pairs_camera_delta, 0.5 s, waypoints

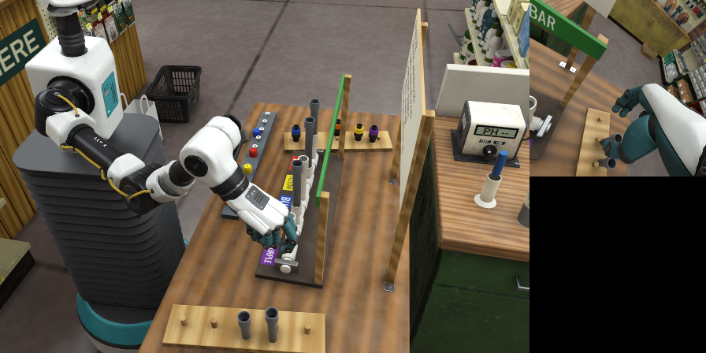R 11 124 887, 6 76 65, 91 22 -34, 47, tips 15 16 124, 24 77 125, 6 77 125, -10 40 66, -21 39 60. Base. Camera 906, -3 -76 -65

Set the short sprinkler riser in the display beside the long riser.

position x=+0 y=+130 z=-2 rotation rx=+0.5 ry=+6.2 rz=+7.1 grip=+1 thumb thumb_x=+0 thumb_y=+0 thumb_z=+0 index index_x=+0 index_y=+0 index_z=+0 middle middle_x=+0 middle_y=+0 middle_z=+0 ring ring_x=+0 ring_y=+0 ring_z=-1 little little_x=+0 little_y=+0 little_z=+0 | base forward=+0 left=+0 turn_left=+0.0
